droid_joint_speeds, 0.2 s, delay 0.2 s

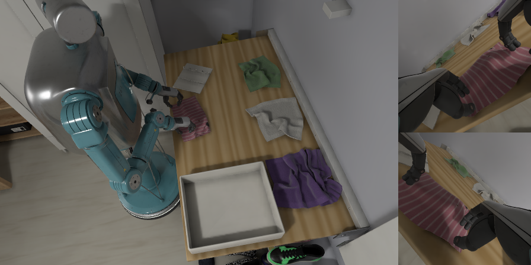R joints 8 23 -59 115 -16 -73 59, 324 -50 822, 3 6 -100, 99 13 4, 28, tips 16 25 124, 21 68 125, 4 68 125. L joints -12 22 -41 123 -24 -71 56, 296 126 822, 4 -5 -100, -99 -11 -3, 24, tips 16 -27 124, 21 -65 124, 4 -68 125. Torso joints 391. Base. Camera 372 -790 1915, 1 55 -84, 98 -18 -11

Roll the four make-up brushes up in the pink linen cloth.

[-0.02, -0.01, -0.01, -0.12, -0.04, 0.11, 0.04, 0.71, 0.000, 0.000, 0.000, 0.000, 0.000, 0.000, 0.000, 0.000, 0.000, -0.01, -0.01, 0.00, -0.12, -0.03, 0.11, 0.05, 0.71, 0.000, 0.006, 0.002, 0.000, -0.013, 0.002, 0.000, -0.005, 0.000, 0.000, 0.000, 0.000, 0.00]
